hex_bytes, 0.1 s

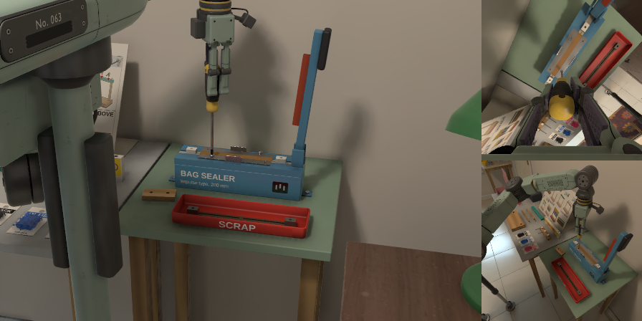R -44 400 1263, 0 100 0, 39 1 -92, 30. Base. Camera 642, 1 41 91, 100 -3 0

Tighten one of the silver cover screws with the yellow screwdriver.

7FD80E8007FD802ABCFE3800800800
